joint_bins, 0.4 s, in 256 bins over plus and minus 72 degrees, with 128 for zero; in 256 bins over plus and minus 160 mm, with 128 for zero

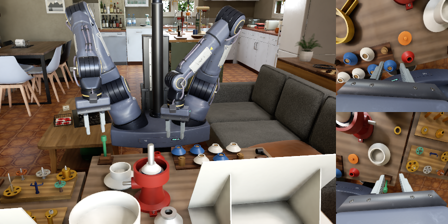R joints 0 6 0 115 -23 62 -4, 362 -260 203, 0 0 -100, 27 -96 0, 40. L joints -19 27 24 127 -35 48 49, 287 38 128, 0 0 -100, -36 -93 0, 45. Torso joints 468. Base. Camera 1280 -121 614, -93 12 -36, 13 99 0

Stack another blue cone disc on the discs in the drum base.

128 128 128 128 128 128 128 94 122 132 119 147 112 107 145 104 128 128 128 128
